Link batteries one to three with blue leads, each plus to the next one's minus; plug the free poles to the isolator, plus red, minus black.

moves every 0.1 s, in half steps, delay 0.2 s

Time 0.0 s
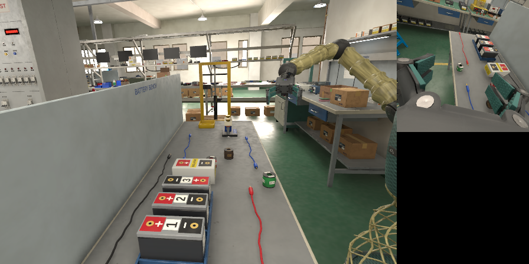C517 R589541493464551422410501543112e710487602

hold
R500496500
R500484500e500486500
R500470498e500470500
R500458498e500458498
R500450498e502454498
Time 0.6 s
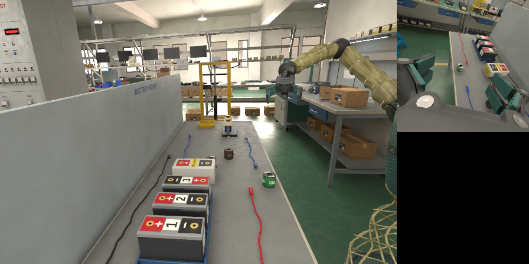C517 R589538493464551422410501543112e710484602

R500448498e502454498
R502456498e502456500
R500462498e500460500
R500460500e500460500
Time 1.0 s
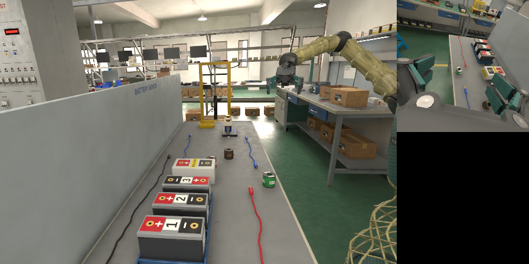C517 R589527493464551422410501543112e710474601

R500460500e500460500
R502460498e500460500
R500462498e498462500
R500462498e498462500
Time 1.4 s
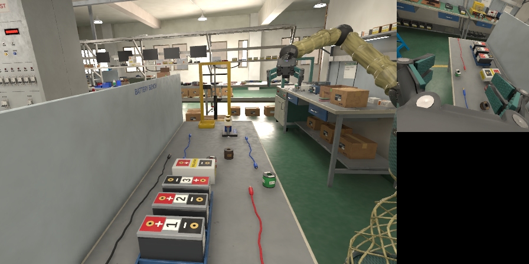C517 R589519493464551422410501543112e710465601

R500462500e500460500
R500464500e500462500
R500472498e496466503
R500486498e496480503
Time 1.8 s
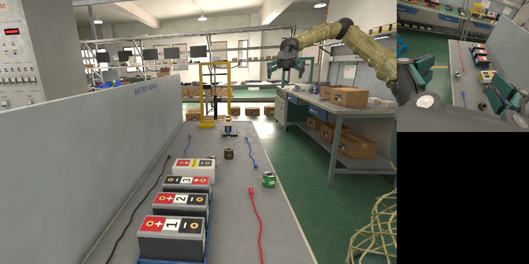C517 R589510493464551422410501543112e710457601

hold
hold
hold
hold
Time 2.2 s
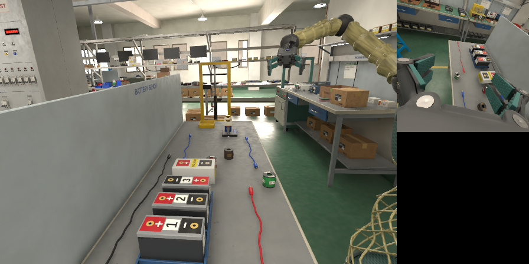C517 R589509493464551422410501543112e710454602

hold
B502500505
B507500516
B512500529
R493502495 B517501542
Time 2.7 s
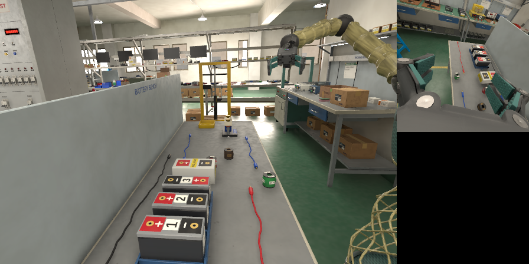C517 R589508492465551421409501542112e705454602

B521501553
B525501561
B528502568
R497500496 B531502574
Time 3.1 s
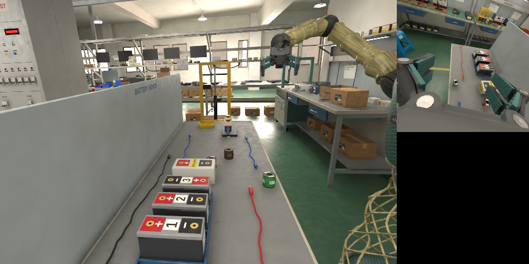C517 R575509473476551417404501529112e672454597

R497502495 B532502576
B531502575
B530502573
B528502567
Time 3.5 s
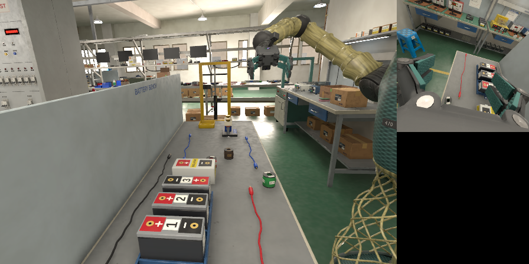C517 R557509439495551414400502507112e625454582

B525502560
B521501550
B516501538
R505496503 B511501526
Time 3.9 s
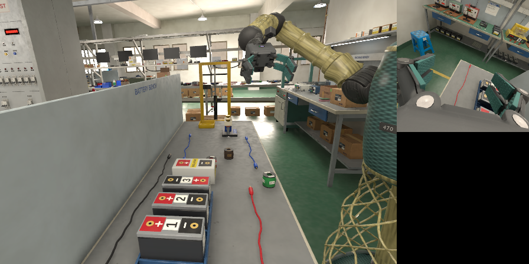C517 R549509407512551415401502487112e590454561

R503498504 B506501514
R501498504
hold
R502498502
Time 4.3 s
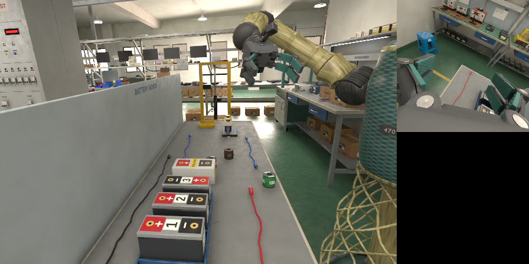C517 R548509396517551416402502481112e581454555

hold
hold
hold
R505522525495500503460
